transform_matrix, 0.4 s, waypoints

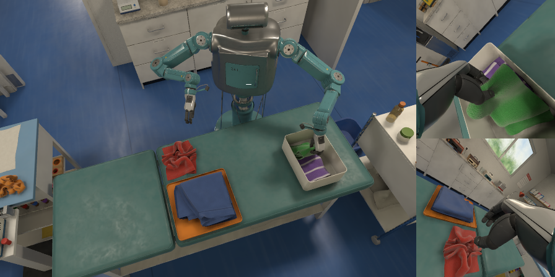R 480 -233 983, 30 0 -95, 95 0 30, 40, tips 15 20 124, 21 74 125, 4 75 125. L 489 451 863, -23 -13 -96, -84 -46 27, 4, tips 18 -38 123, 24 -57 125, 5 -58 125. Base. Camera 1376 148 2253, -52 -17 -84, -21 98 -7
right matrix: 0.003 0.955 0.297 0.480 1.000 -0.003 0.002 -0.233 0.003 0.297 -0.955 0.983; gripper: 0.040; thumb: 0.015 0.020 0.124; index: 0.021 0.074 0.125; middle: 0.004 0.075 0.125
left matrix: 0.483 -0.844 -0.233 0.489 -0.876 -0.465 -0.130 0.451 0.001 0.267 -0.964 0.863; gripper: 0.004; thumb: 0.018 -0.038 0.123; index: 0.024 -0.057 0.125; middle: 0.005 -0.058 0.125
base: 0.000 0.000 0.000

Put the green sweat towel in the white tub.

right matrix: 0.003 0.955 0.297 0.480 1.000 -0.003 0.003 -0.233 0.003 0.297 -0.955 0.983; thumb: 0.015 0.019 0.124; middle: 0.004 0.074 0.125
left matrix: 0.484 -0.824 -0.293 0.544 -0.875 -0.456 -0.165 0.482 0.003 0.336 -0.942 0.802; gripper: 0.000; thumb: 0.019 -0.066 0.110; index: 0.020 -0.037 0.116; middle: 0.005 -0.048 0.120
